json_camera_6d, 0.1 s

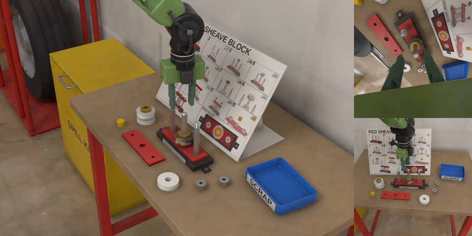R 13 -36 1297, -1 82 57, 95 -17 26, 44. Base. Camera 857, 1 -82 -57
{"arm": {"position": [0.013, -0.036, 1.297], "rotation": [-0.311, -0.544, 0.779, 0.950, -0.168, 0.263], "gripper": 0.044}, "base": [0.000, 0.000, 0.000]}

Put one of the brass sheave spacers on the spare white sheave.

{"arm": {"position": [0.021, 0.005, 1.314], "rotation": [-0.261, -0.550, 0.793, 0.965, -0.146, 0.217], "gripper": 0.044}, "base": [0.000, 0.000, 0.000]}
